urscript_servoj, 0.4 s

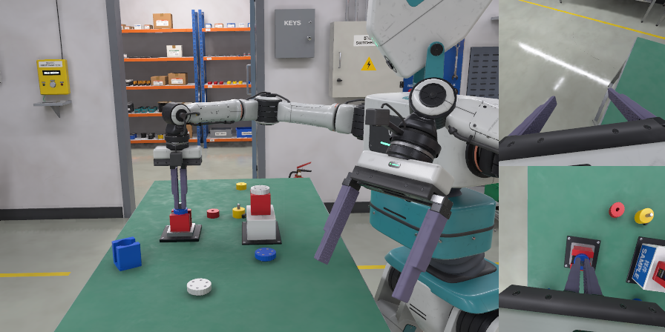R joints 96 52 -94 66 -87 92 125, 554 -415 94, 1 0 -100, -94 35 -1, 8. L joints 95 73 -70 124 -105 96 62, 472 353 223, 52 14 -84, 26 -97 0, 128. Torso joints 346. Base. Camera 820 850 521, -34 -91 -24, -93 36 -2
servoj([1.6800, 0.8996, -1.6481, 1.1594, -1.5151, 1.5995, 2.1866]) # right
rq_move(238) # right
servoj([1.6545, 1.2780, -1.2202, 2.1676, -1.8290, 1.6672, 1.0844]) # left
rq_move(0) # left
set_torso([0.346])
set_base([0.000, 0.000, 0.0000])

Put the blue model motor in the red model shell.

servoj([1.6628, 0.9017, -1.6503, 1.1633, -1.5192, 1.5796, 2.1886]) # right
rq_move(255) # right
set_base([0.000, 0.000, -0.0004])
